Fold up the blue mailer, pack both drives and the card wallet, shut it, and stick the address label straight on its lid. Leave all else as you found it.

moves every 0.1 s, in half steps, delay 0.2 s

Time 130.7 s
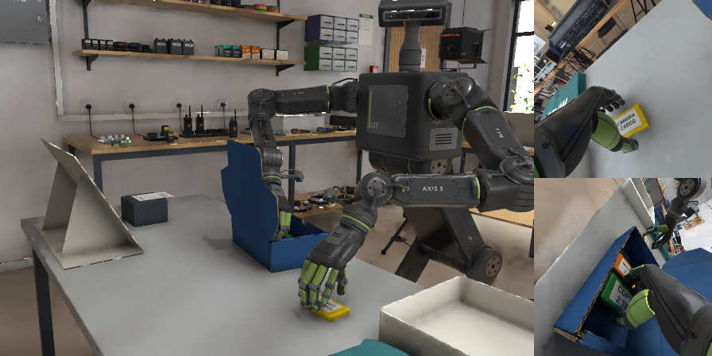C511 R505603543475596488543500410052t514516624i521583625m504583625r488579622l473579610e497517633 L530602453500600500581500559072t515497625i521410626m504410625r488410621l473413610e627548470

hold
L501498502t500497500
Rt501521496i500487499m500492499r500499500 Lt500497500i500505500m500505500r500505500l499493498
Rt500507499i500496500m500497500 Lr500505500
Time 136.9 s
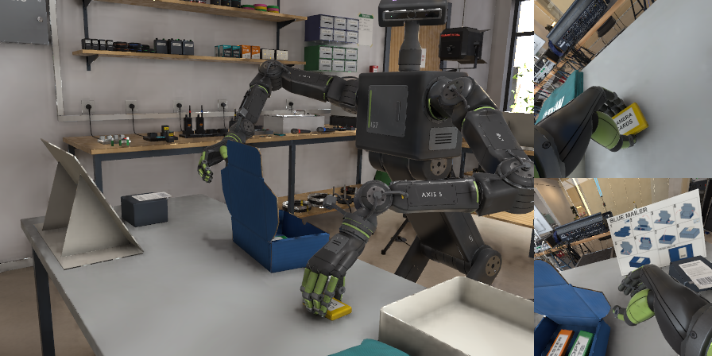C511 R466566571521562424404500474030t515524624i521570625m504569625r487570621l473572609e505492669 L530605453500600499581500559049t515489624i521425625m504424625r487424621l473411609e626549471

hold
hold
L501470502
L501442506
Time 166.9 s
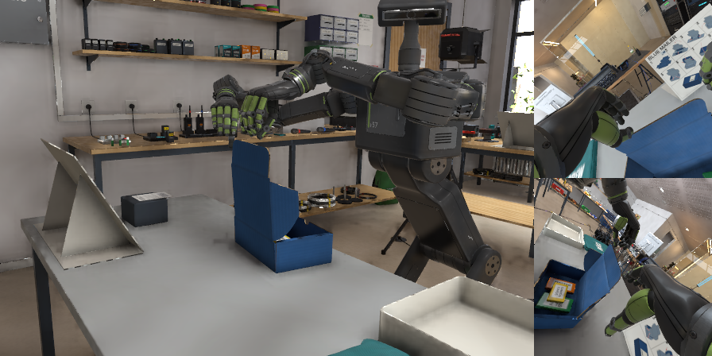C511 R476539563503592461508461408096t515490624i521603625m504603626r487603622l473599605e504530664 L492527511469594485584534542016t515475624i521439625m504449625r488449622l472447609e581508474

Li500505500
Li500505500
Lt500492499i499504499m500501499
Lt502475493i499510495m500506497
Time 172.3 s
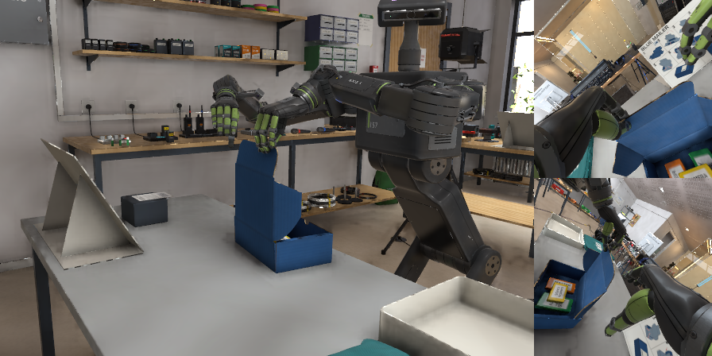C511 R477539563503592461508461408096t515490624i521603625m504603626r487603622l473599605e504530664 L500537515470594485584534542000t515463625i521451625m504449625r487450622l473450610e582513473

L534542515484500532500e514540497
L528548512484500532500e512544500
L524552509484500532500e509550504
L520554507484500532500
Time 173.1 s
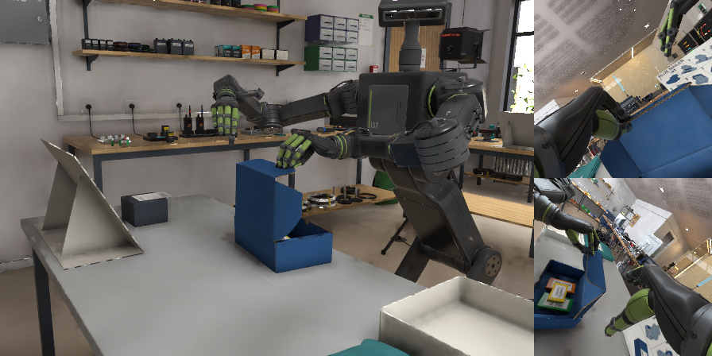C511 R477539563503592461508461408096t515490624i521603625m504603626r487603622l473599605e504530664 L510549520428560464554580527002t515466625i521450625m504447625r487450622l473451609e587530473

L487554489e501516506
L480550486
L477532483t501486495i500507497m500506498r501500499l500498501
L488516491t502486495m500504499l500496501
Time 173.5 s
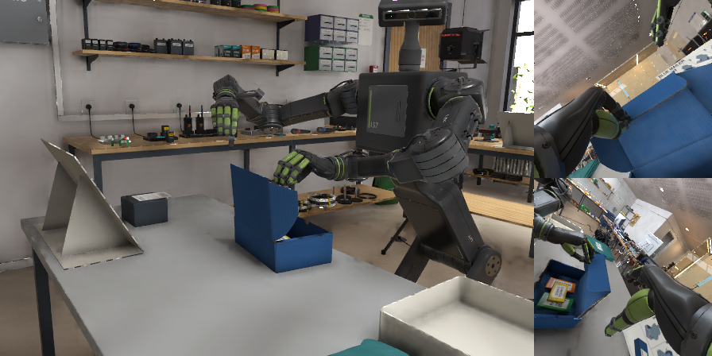C511 R476539563503592461508461408096t515490624i521603625m504603626r487603622l473599605e504530664 L507560519425555462549584524000t515458623i520450625m504448625r487451621l473452608e588536475

L502502499501500497500i500506498l499496500
L520492511504500491500t501500500i500491502m500490503r499487504l497487502
L538482518508500486500t500528504i501469504m499469504r498468505l496467501
L545478518510500481500t501544502i502458502m499451501r499456502l499460498
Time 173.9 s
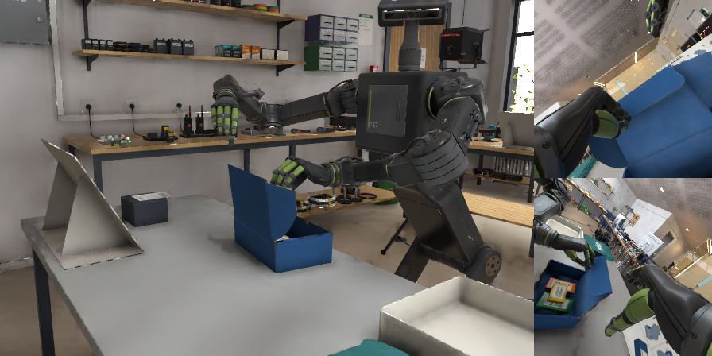C511 R476539563503592461508461408096t515490624i521603625m504603626r487603622l473599605e504530664 L505563517427557463551582525000t515458623i522450625m504451625r488450621l473448609e588537475

L543474515509502479500t500545499i501456498m500458498r501461497l502469495e508478486
L542466506510506478500i499468495m501471496l501483495e517462477
L540460498511510475500i498485496m501483495l502491496
L539456496513512474500i499495498m501489496l501494497
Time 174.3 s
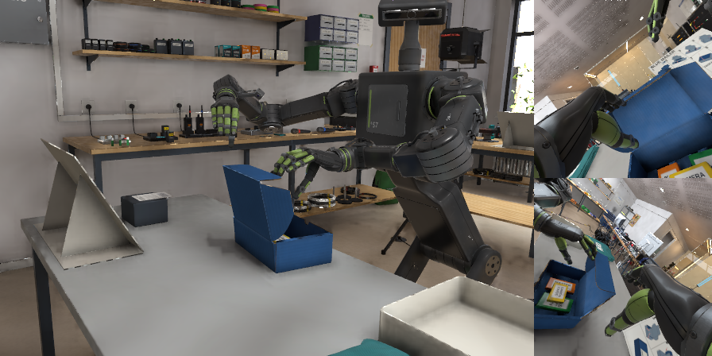C511 R477539563503592461508461408096t515490624i521603625m504603626r487603622l473599605e504530664 L515558521435570468563572530081t515501626i523407628m504402626r487403623l471406608e590534473

L539458496511512475500m500496499
L527474498505508485500m500505502
L510490501i500497499m499508503
hold
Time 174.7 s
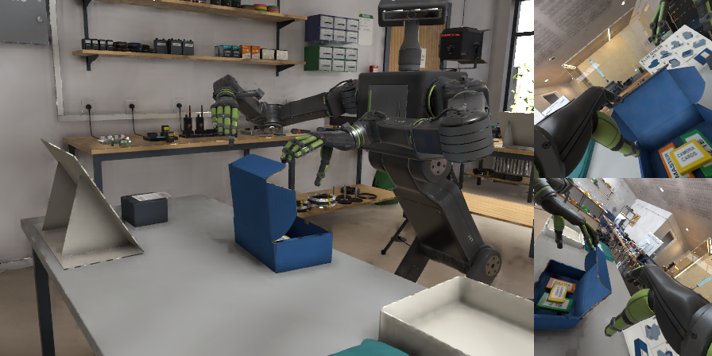C511 R477539563503592461508461408096t515490624i521603625m504603626r487603622l473599605e504530664 L523551521447582479577557529096t515508624i521402627m505390623r488398622l472399604e597524467

Lm500503501
hold
Lm500501500
L493482488503504494500t500501500i500495499m500499500r500498500l500499499
L474452467505512481500
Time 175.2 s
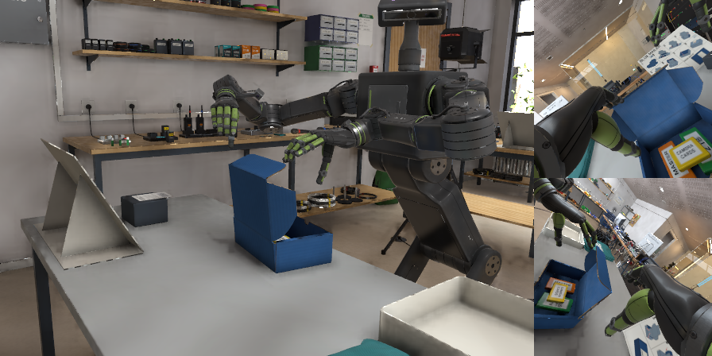C511 R476539563503592461508461408096t515490624i521603625m504603626r487603622l473599605e504530664 L523550521448583480578556529093t515508624i521402627m504398625r488398622l472399604e598523466

L464438454507520475500m500499500
L466444453507526475500
Re500500500 L470460455504528479500e544452489
L474474459503530485500
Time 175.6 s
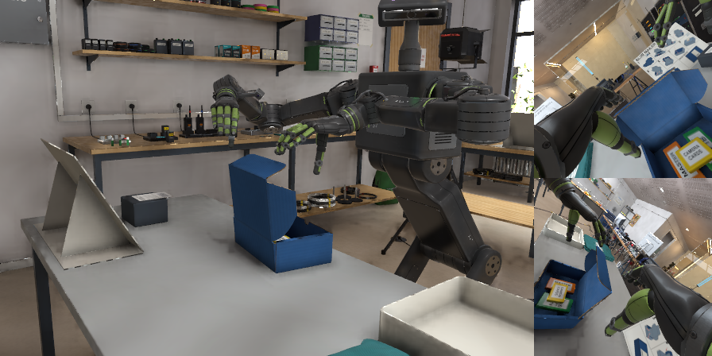C511 R476539563503592461508461408096t515490624i521603625m504603626r487603622l473599605e504530664 L518543515457589486586545524096t515509624i521398625m504397625r488396622l473401605e604514463

L477484465500534488500
L480494470499536491500
L484500472500536496500
L488504475501534497500
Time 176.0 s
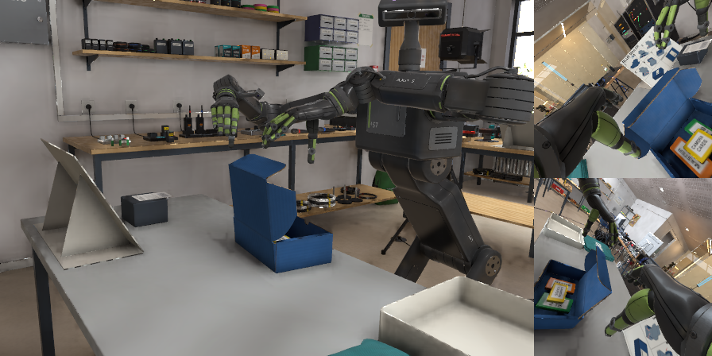C511 R477539563503592461508461408096t515490624i521603625m504603626r487603622l473599605e504530664 L512537506468595496595532503096t515509624i521397625m504397625r488396622l473401605e612506461

R506498494 L491506480500534500500
R512502481 L493508483499536503500
R518504471 L494506485502536503500
R520504470 L494504485503536505500
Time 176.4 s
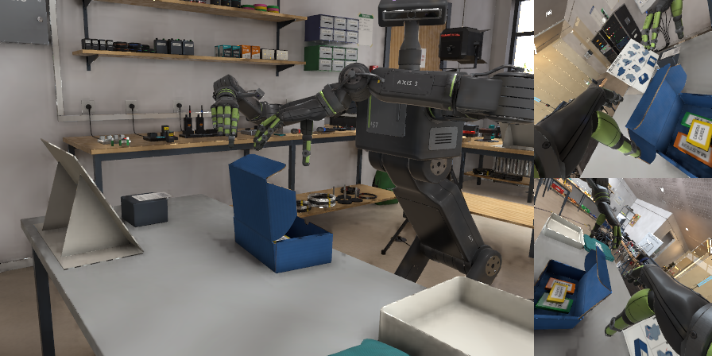C511 R477539562503592461508461408096t515490624i521603625m504603626r487603622l473599605e504530664 L509539501471596504593529478096t515509624i521397625m504397625r488396622l473401605e614506461

R518502471 L496502489503536505500
R518502471 L498500492503536505500e483520503
R518502471 L497498495506534506500e477518504
R519504473 L497494495507534508500
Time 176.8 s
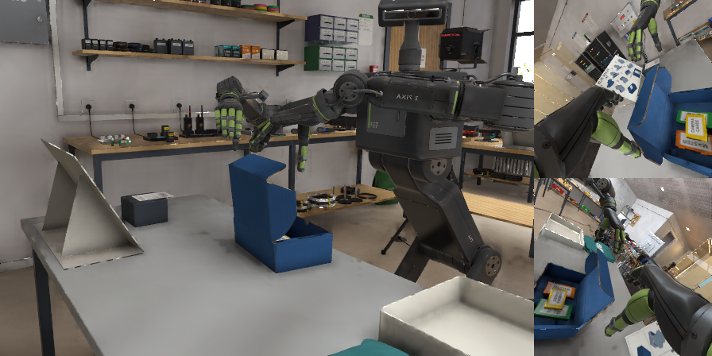C511 R480540555503592462508461408096t515490624i521603625m504603626r487603622l473599605e503531660 L508540498471595514583532454096t515509624i521397625m504397625r488396622l473401605e613510461

R516504479 L498494497506528506500
hold
hold
L502496503500500500500
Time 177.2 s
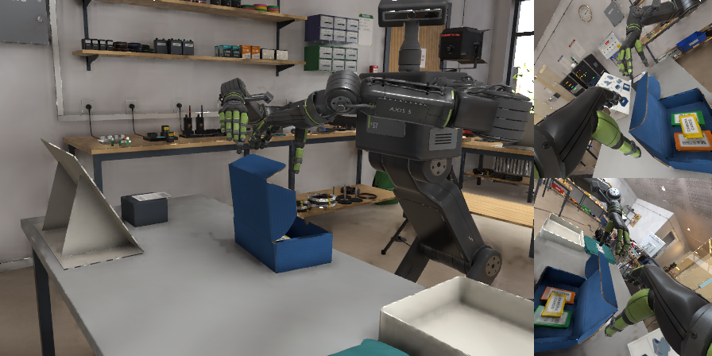C511 R483541549503592462508462408096t515490624i521603625m504603626r487603622l473599605e502532656 L507540497472592526568538437096t515509624i521397625m504397625r488396622l473401605e609514462

hold
R501498502 L501498502
hold
hold
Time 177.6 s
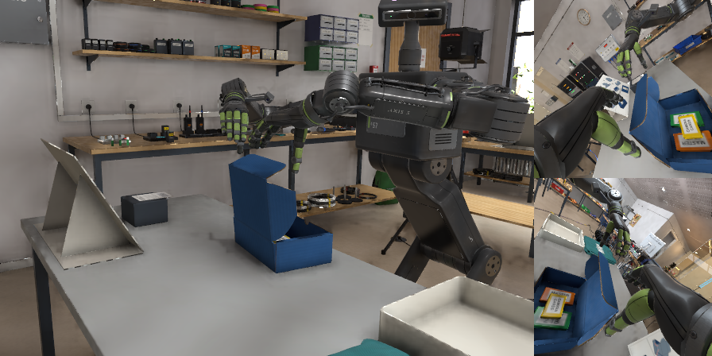C511 R484541549503592462508461408096t515490624i521603625m504603626r487603622l473599605e502532656 L507540497472592526567539437096t515509624i521397625m504397625r488396622l473401605e609515462

R501498502
L502498503
hold
R501498502 L501498502
hold
R501500502t500503501i500497501m500497500r500498500l500501499 L501502502500502500500t500498500i500501500r500502500l499498499
R498516501500494500500t500510502i500496501m500498500 L500518500500508500500t500493502i500503501m500502500
R496534500500488500500t500502500i500498500m500498500 L497534499500512500500t500499500i500501500m500501500
R495544499500484500500t500510502i500497501m500498500 L495542499500516500500m500502500
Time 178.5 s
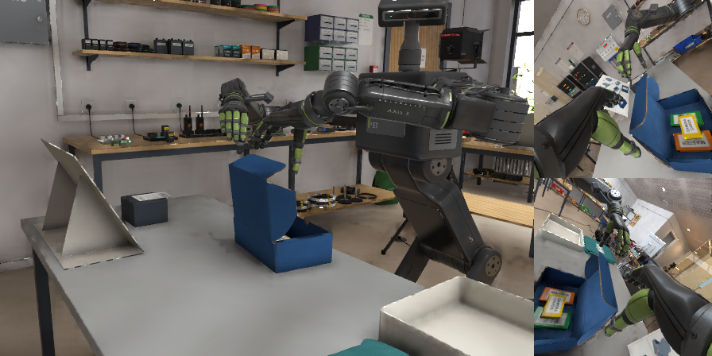C511 R483542549503592462508461408096t515491624i521603625m504603626r487603622l473599605e502532656 L506540497472592527567539436096t515508624i521398625m504397625r488397622l473401605e608515462

R496544498500484500500t500496499i500501499m500499500 L495542499500516500500
R496544498500484500500 L496542498498516501500
R499540498500486500500t500497499i500499500m500497500r500496500l499501500 L497538499498512501500t500497500i500498499m500504500r500504500l500501501
R505524501500504500500i500502499 L503522505500494500500e504506500
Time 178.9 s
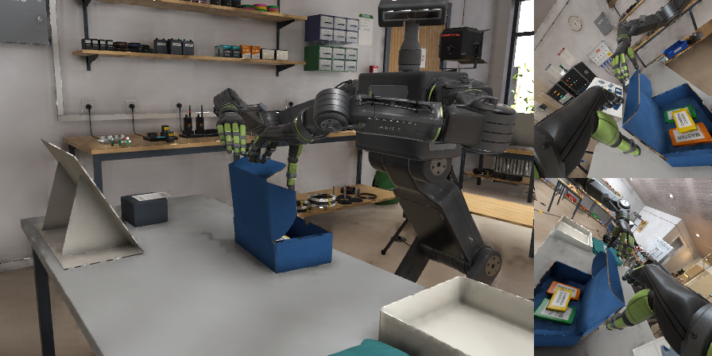C511 R482550549508592462518461409086t515499626i521600626m504600625r487601622l473597606e503536653 L505549497475592530559539429091t515507624i521403627m504399625r488398622l473401605e604520464

R513508502500522500500t500504500i500502499m500495500r500496500l499499501 L510508513501476502500t500495500i500498499m500505500r500505500l500503501e535494489
R517498502498526501500r500497500 L511500515501470502500t500496500m500504500r500504500
R515498498497522499500t500498500i500497499m500495500r500496500l500496502e504494523 L511500515503472501500t500496500i501503498m500505500r500505500l500501500
R510500497497518499500i500496499r500496500 L505500513500478500500t500501500i501503498l500502501
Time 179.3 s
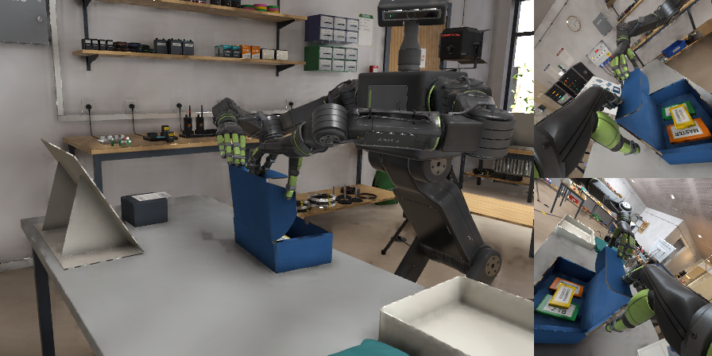C511 R483556548507592461516461409085t515497625i521596627m504597625r487597622l472597606e504539654 L505554497473592529561539431085t515503625i520404627m504403625r488402622l473403606e606522464

R505500497500516500500t501508501i500504499m500499500r500499500l500501500 L502502511500482500500t501492501i500496499m500502500r499500500l500500501
R506502499500514500500t502529501i500496502m500495500 L501504509500484500500t502473500i500504502m500506500r500499500
R510502497500514500500t503546496i500485503m500490500 L502504511500486500500t503456495i499515503m500511500
R510502497497512499500t503543492i500479502m500488499 L502504511500488500500t503458492i499520503m500512500
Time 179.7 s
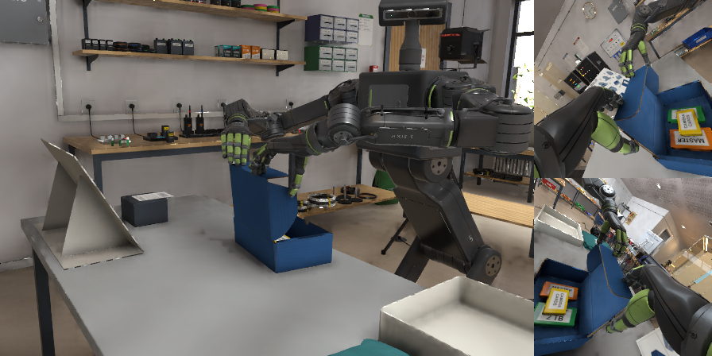C511 R485556547501591459502459409083t514496625i521595626m505594625r487593622l472594608e505538658 L506554500468591525572541444080t514500625i521405626m504406625r488407622l473405607e612520462

R507504496497512499500t503533489i500480500m500482498r500498500l499500500 L502506508502488499500t503468489i499520501m500519499r500502500l499500500
R505506497500512500500t502519490i500479494m500479497r500486500l500489502 L502508508503488501500t503482492i500521496m500520498r500514500l499512502
R507508496500510500500t502510494i500484496m500486498r500483500l499488502 L501510509500490500500t503490495i500516496m500516498r500515500l499510502
R507512496499510498500t502501499i500490498m500490500r500489500l499493500 L499514510501490497500t502499499i500510497m500510499r500510500l500506500
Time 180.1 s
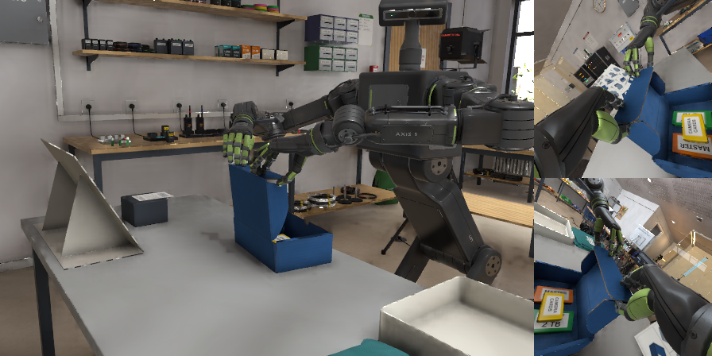C511 R486555546496590457493457410032t515538622i521585629m504584624r487594622l473593608e506538660 L506553501463590522576543452035t515463621i520413629m504413625r488406621l473407608e614518461

R510516497499506498500t501486503i500497499m500499501r500499500l499500499 L503516512502492499500t501514503i500504498m500503500r500501500l500500499
R520520507497494499500t501476504i500503499m500504501r500504500l500503499 L519520517504504502500t501524504i501498500m500498501r500497500l500499500
R533524518491484501500t501479503i500502500m500503502r500501500l501500500 L534524520507518508500t502523504i501498500r500499500l500500501
R541526523488478500500t500484501i500505500m500506502r500503500l501502500 L541528523508524509500t501521501i501496500m501496502r500498500l500498500
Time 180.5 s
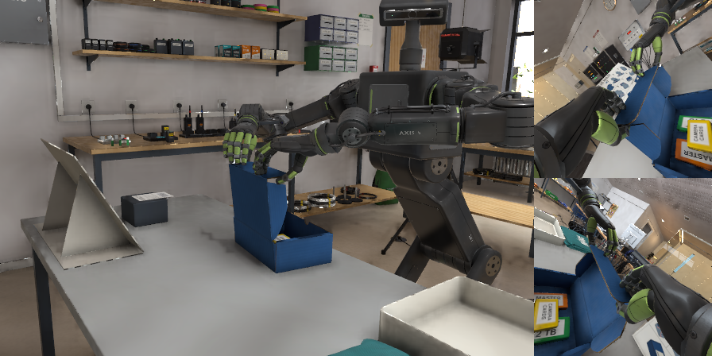C511 R487555546493588453487453413029t514533621i521578626m504577624r487579622l472582610e507540661 L506553502458588521578547459030t514466621i520421625m504421624r488420622l472416609e616517461

R539526524487474498500i500504500m501504502r500503500l500503500 L542528522508526509500t502514500i500496500m501497502r500497500l500498500
R534530522487472498500t500495500i500504500m501505501r500504500l500504500 L541532523509530508500t502510499l500497500
R531530522487472498500m501503501r500503500 L538532522509532508500l500498500
R532534519492472498500 L534534522508532507500t500492500i500505499m501504500r500504500l500504500
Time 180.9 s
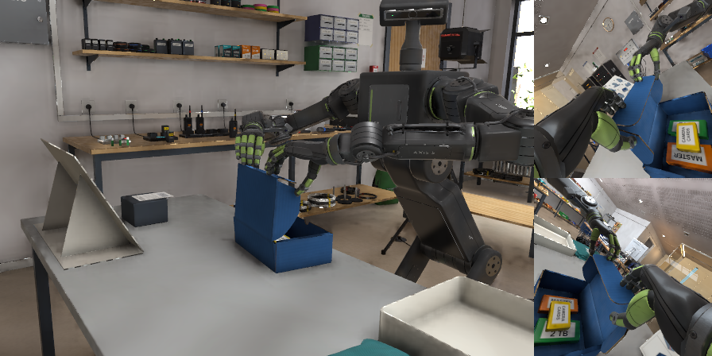C511 R495557550499583444500444417058t515511624i521583625m504585625r487583622l473586609e511543668 L514555506453583532567556451064t515494624i521417625m503412625r488417622l472414609e624526462

R531536517494470497500t500498500i500502500m500501501r500501500l500501500e516530496 L532534519506530503500t500488501i500505500r500501500
R529538514498470497500m499500501e512528489 L530538520506530499500t500488501
R528540512501470497500t500497500i500503500m499501500r501500500l500503499e511528482 L526540517503530498500
R528546512501470497500m499500500r501497501e508524482 L527544519502530499500t501498500i500498500r502502500l500498500
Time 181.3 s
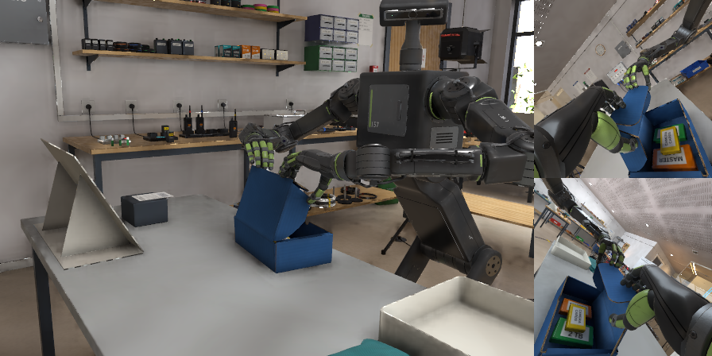C511 R503562554512576436516435426064t515508624i521585625m505589626r487590621l473588609e516550670 L522560510456576547550565442064t515494624i521419625m504410625r487414621l472416610e626535464

R530550513502472496500m499499500r502491502 L532550523501530497500t501504500i500494500m499504501r502503501l500495500
R531552514506476499500m500499500r502483503 L532554523499528494500t500507500i500492500r504505501l500494500
R529552511510478501500t500501500m500500499r499489502l504499501 L529554523493524492500t500504500i500496500m498507500l500498500
R523544508515478503500t500508500i500497500m500499499r498492500l505499500 L522542518488522491500m498507500r507514501l500499500
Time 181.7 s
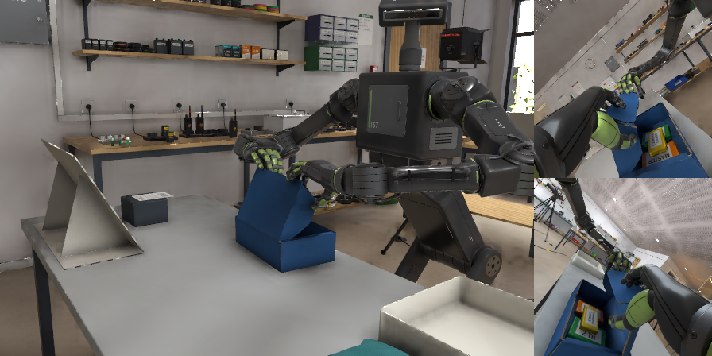C511 R508568556526573437530432433068t515506624i521588625m504590626r489600620l468594607e519555668 L527566512464573558536568437062t515489625i521418626m506407625r481403620l472414609e624540466

R516530504520478507500t500510500i500495500m500498499r498494500l506499500 L516532516480524489500t500492500i500504500m499502500r509517502l500502500
R516522500523476512500t500510500i500495500m500497500l507501499 L512530516474528487500t500491500i500505500r510517502
R516520496526474513500t500509499i500494500m500495500r497493500l509503498 L511532519472530484500t500491500i500505500m498501500
R514516497520480507500t500510499i500494500m500495500r498493500l510502499 L510532517479522484500t500493499i500505500m496505500r512519503l500503500
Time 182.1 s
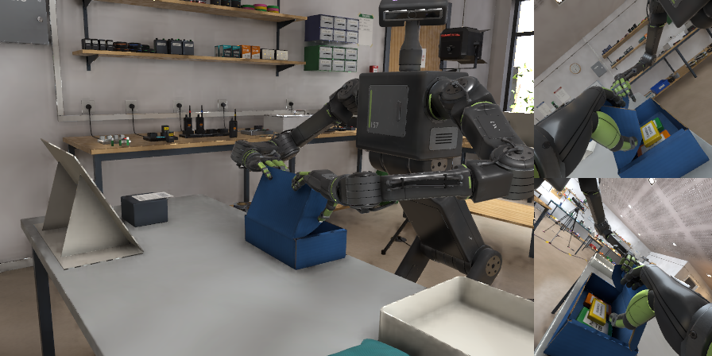C511 R512575559531578446542437434060t515512624i521585625m504589625r490588621l463600605e517556664 L531572514473577558529564428064t515492625i521414626m506411625r477398619l472412609e621541467

R516512496511488503500t499508500 L512534521r513519503
Rt498502500i500499500m500499500
Rt498497500i500502500r499501500l513498502
R512508493t498496500i500503500r499504500l510498502 L510530517m498504501r509511502
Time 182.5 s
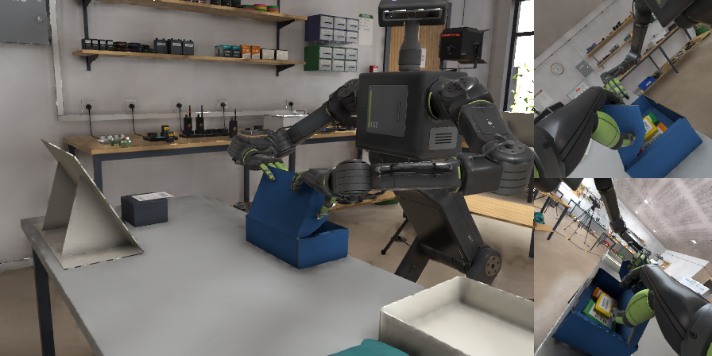C511 R512576560530584455550446432046t518519624i521578625m504583625r489582621l459606600e514553662 L531572514479583552523556421054t516484624i521421626m508408624r474400619l473416609e617539466

R508502493505492501500t498495500i500504500m500501500l511495504 L508522514493510488500t500499500m499501500r504504501
R502492496503496501500t498494500i500505500m500502500r499504500l511488507 L506512510495506491500t500501500i500499500m500499500r500499500l500499500
R499482498502496499500t498486500i500512500m500510500r499510500l508490506 L501500506495504496500t500504500i500496500m500497500r500497500l501499501
R499474503501496502500t498487500r498511500l509493504 L498488501497502499500t500501500i500499500m500501500r502500501l500499500
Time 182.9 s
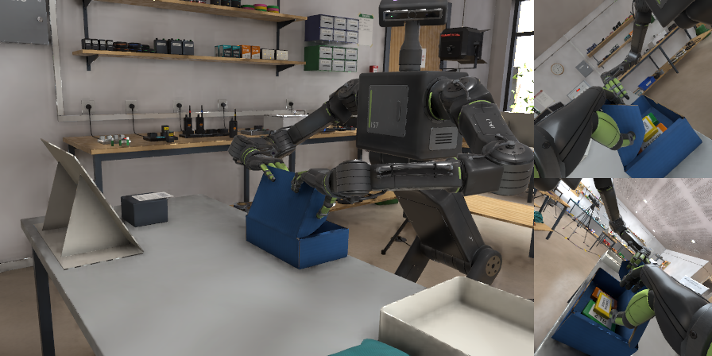C511 R512576559530584455549446432053t517514624i521581625m504583625r489583621l459606600e514553662 L531572514479583552523556421054t515484624i521421626m508408625r473400619l473416609e617539466

R500470507501498502500t498489500r498511500l511494503 L500476500t500502500i500498500m500499500r501498500l500498500
R502466511t498494500r497509499l511495503 L504466500500502500500t500512500i500488500m499492500r502493500l499492497
R504464511t499496500l511495502 L509462499m498493501r507495502l500492498
R504464511t499493499i500506500m500506500r496512499l510499500 L511464498t500508500i500493499m497500500r508500502l499494498
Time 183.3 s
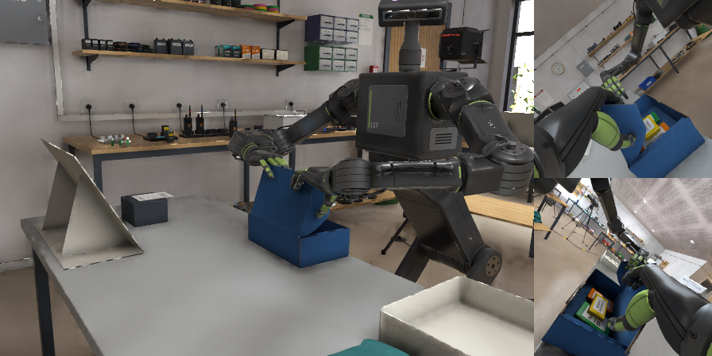C511 R511572559530584455549446432078t515500624i521592626m504593625r489591622l463598605e514552663 L530570514479583552523556421058t515486624i521419626m508406624r473398619l473416611e617539466

R499464510t500492499i500507500m500507500r496511499l511501499e491480508 L511464496t500512500i500490499m497495500r509500502l500492497
R493460511i500506500r495512499l512502499 L510462494m498498500r507500502l499491496
R491458512t500499500m500503500l512502498 L508458491i500493500r506500502
R491456512t501503501r494506499l511504497 L507454489m499500501r506501501
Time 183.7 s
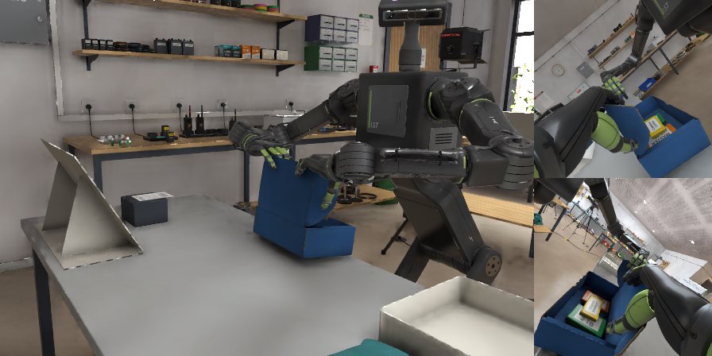C511 R512565561530584455550446432091t514492623i521598626m504598625r489601621l468595607e512548664 L532562513479583552523556421081t515499624i521407625m505400625r480394620l472407608e619536465

R488454511r494503499l510504497 L505452485t500501500m498501501r507502501e503478494
R487454510t500503501l510505496 L504450484r507501500e499476494
R483452507r494500500l510507496 L501448481r507501500
R482452505r493500500l510507495 L496448481
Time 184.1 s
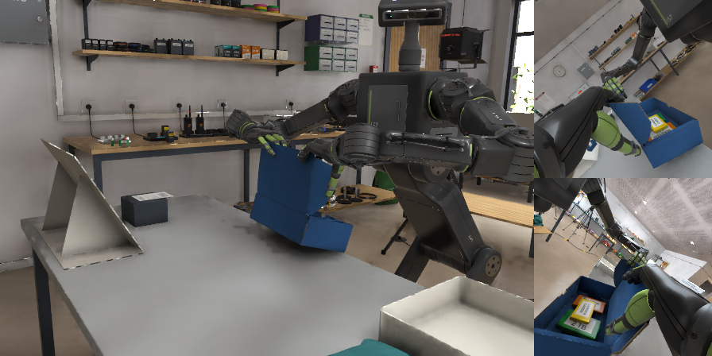C511 R509556563529585455550447432094t515492624i521601626m504600625r489606621l472596606e510544665 L533553511479583552523556420094t515507624i521399625m505395625r485393622l472400604e620532463

R488468503r493499500l510508495 L497466488m498503500
Rr493497500l510508495 Lm497504500
Rr493496501l511508495 Lr504501499
R502496503r493495501l511508494 Lm497505500
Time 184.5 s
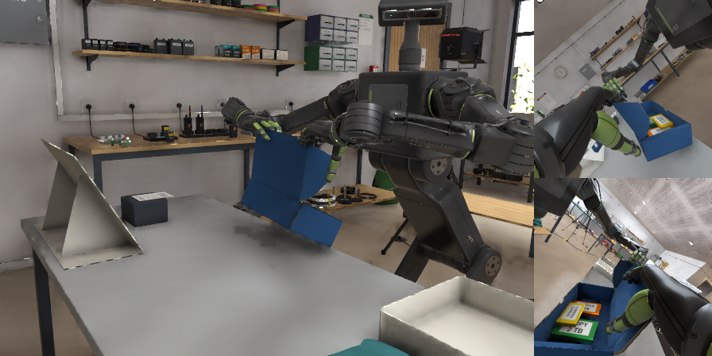C511 R506548564529585456550447432092t515493624i521601626m504600625r489606620l471598605e508541664 L532543507479583552523556420095t515507624i521400625m505395625r488393622l472400604e618528463

Rt500499500 Lm497505500
Rr493494502l511507495 Lm497505500
Rr493494502l511507495 Lm496505500
Rr493493502l511507495 Lm496505500r504500500
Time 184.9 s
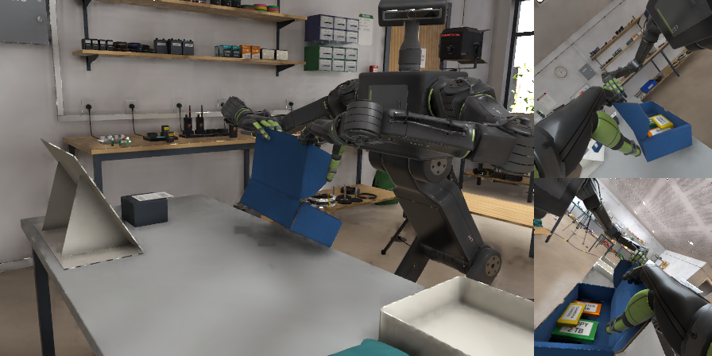C511 R506548564529585456550447431092t515493624i521601626m504600625r488605620l471600605e508541664 L533543507479583552523556420095t515507624i521400625m505396625r488394621l472400604e618528463

Rl511508494 Lm496505500
Rr493493502l511508495 L503498501r504499500
Rt500501500r493493502 Lm497505500
Rl510507495
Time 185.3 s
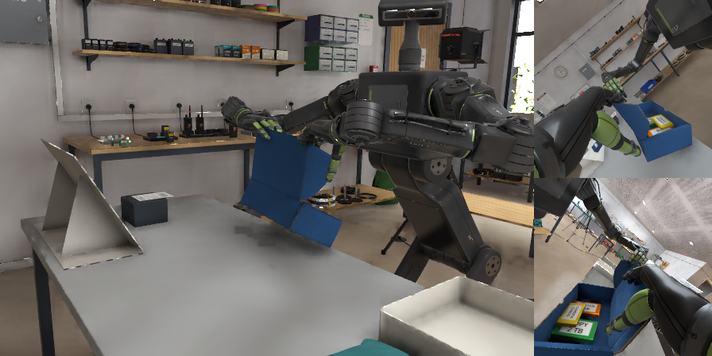C511 R506548564529585456550447432093t515492624i521601626m504600625r488603621l471600605e508541664 L533543507479583552523556420094t515507624i521400625m504397625r488394622l472400604e618528463

Rl509508495 Lm497506500
Rt500499500r494493501
Rl509505497 Lm497506501r504498499
hold
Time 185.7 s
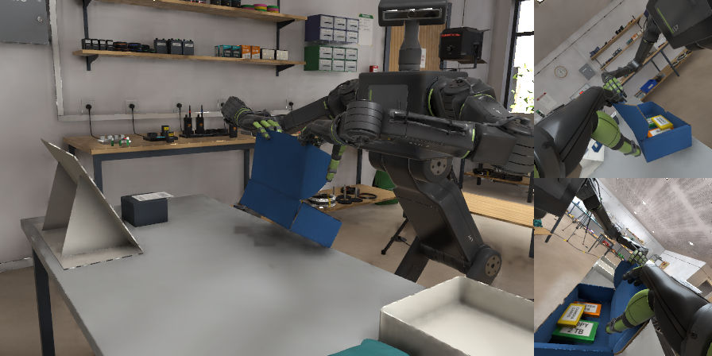C511 R506548564529585456550447432092t515493624i521601626m504600625r487602622l471601604e508541664 L533543507479583552523556420094t515507624i521400625m504397625r488394622l472400604e618528463

Rr494496501l509503497
Rl509502498
Rr495498501l508504498 Lm496505500r504497499
Rl508503498 L504498500501500502500
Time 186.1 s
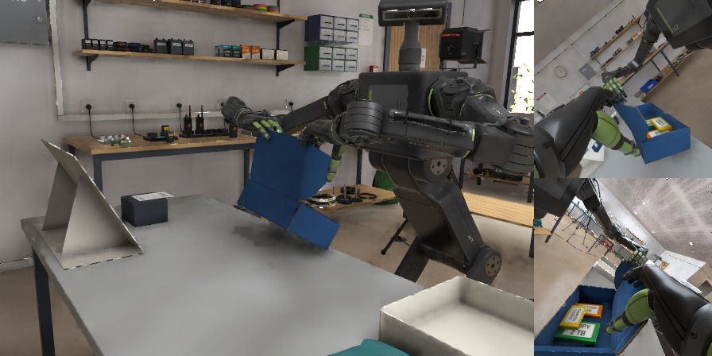C511 R506548564529585456550447432093t515492624i521601626m504600625r487599622l470601604e508541664 L533543507479583552523556420094t515507624i521400625m504397625r487394622l472400604e618528463

Rr495499500l509500500 L512492489
L521486476r505497498
Rr496500500 L527484466r506498499
Rl509499500 L528484465500498500500t500495500i500505500m499504501r504505500l500501500
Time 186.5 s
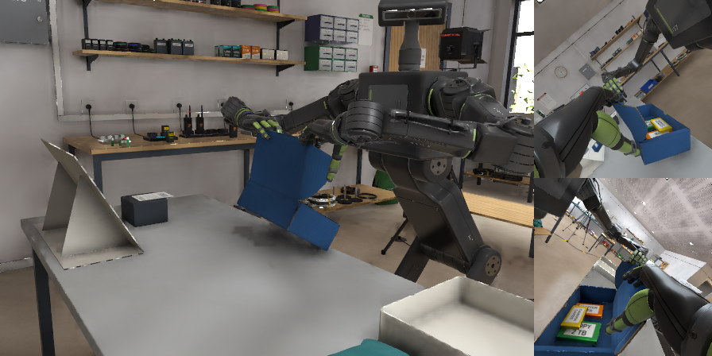C511 R506548564530585456550447432093t515493624i521601626m504600625r486599622l469601604e508541664 L533543506479583552523556420094t515507624i521400625m503396625r486393622l472400604e619528463

R505496497l510499500 L526484476499488498500t500488500i500513500m502498500r499514501l501506503
R509498488497504499500r495504499 L522484485496474493500t500489500i500512500m502496500r498514501
R513500483497508499500r495505498 L519484489497468490500t500490500i500512500r498513500l500509504
R513500483499508498500r495507498l509501499 L519482489497468490500t500489500i500505500m501498500r499512500l500509503
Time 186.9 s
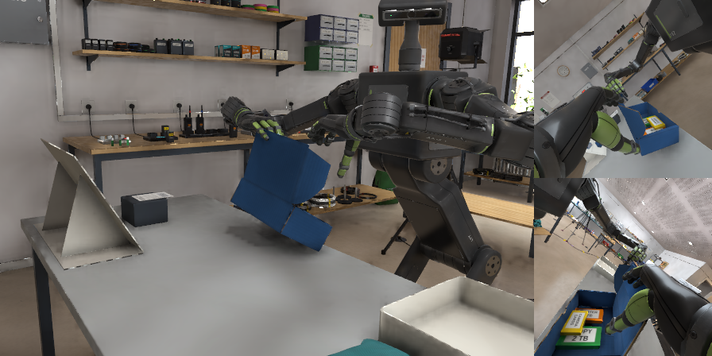C511 R506548563529584455550447432093t515492624i521601626m504600625r487596623l469599605e508541664 L538540499477583551527555421084t515502625i521406625m503399626r489397621l472401605e625526462

R511498482499506498500r495508498 L519482489495468491500t500490500i500505500m500506500r500505500l500504501
R509498483498506501500r495508498l509501499 L519482489495466491500t500497500i500503500m500503500r500503500l500503500
R509498483498508501500r495509498 L519484489495466491500t500498500i500504500m500512500r500505500l500505500
R510498485497508499500l508501499 L520484491494468490500m500512500l500506500
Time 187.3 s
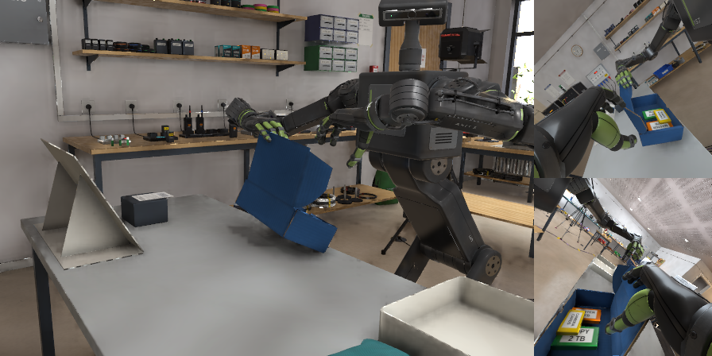C511 R508548559528584454546446429093t515493624i521601626m504600625r487597622l469599605e508542663 L542536496472587541549550429066t515488625i521417625m504398625r487413621l473412609e638520462

R506508490r496508498 L520482491494468490500m500512500r500505500
R497520495r496508498l508501499 L517482490495468491500m500512500r500504500l500502500
R487524494500500500500 L510488494497480495500t500490499i500507500m500502500
R481520490 Lt502472494i499515498m500505499
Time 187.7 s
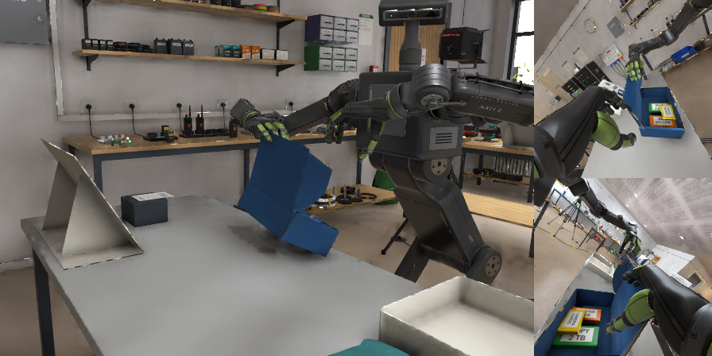C511 R509549555525584452542446427093t515493624i521601626m504600625r487601622l469599605e508543662 L546533492470590530569543442055t515486625i521420625m504412625r488418621l473417609e649513463

R478518490 Lt500498500i500501500m500502500
R478518490r495504499e497502486 Lt499510501i500493500m500504500
R481518490
R482518489r495503499l507500500
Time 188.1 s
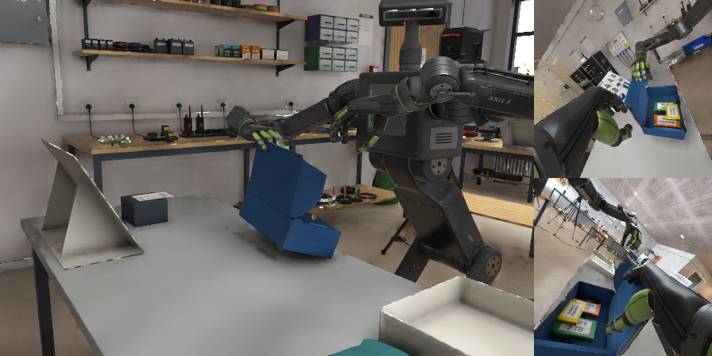C511 R505555553526584453542446427093t515493624i521601626m504600625r488603621l470600605e508545658 L547532491469592526575540448029t516469622i521430625m504418625r488420621l473418609e652511464

R483522491l506500500 Lt500503500m500501500
R483524491
R484522493r495502499
R487520494r496501500l506501499
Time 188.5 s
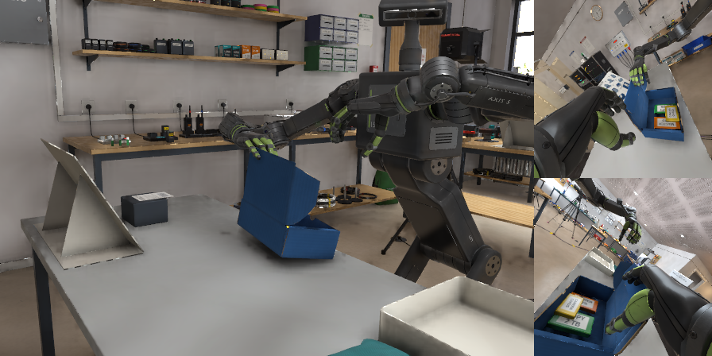C511 R501560551526584452542446427093t515493624i521601626m504600625r487603621l470600605e508546655 L547532491469591526575540448050t514485624i521421625m504420625r488420621l473418609e652511464

R490518494
R491518496r496501500l505502499
R491520496r496501500
R491518496l505503498
